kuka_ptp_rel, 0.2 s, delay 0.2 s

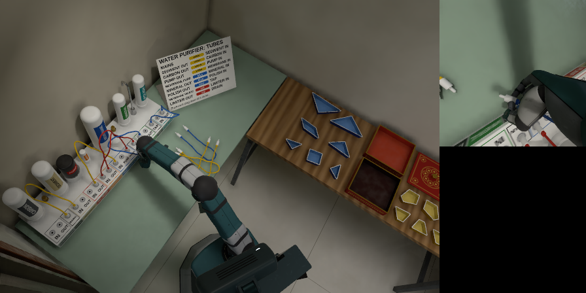R joints -13 38 78 55 -122, 669 103 58, 55 -40 -74, -46 59 -66, 2, tips 18 35 105, 18 58 108, 6 45 63. Torso joints 480. Base. Camera -12 351 1580, 32 -33 -89, -56 -82 11

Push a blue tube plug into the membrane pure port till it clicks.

PTP_REL {A1 -1.26, A2 -3.97, A3 6.00, A4 -8.25, A5 5.85}
GRIP(0.0)
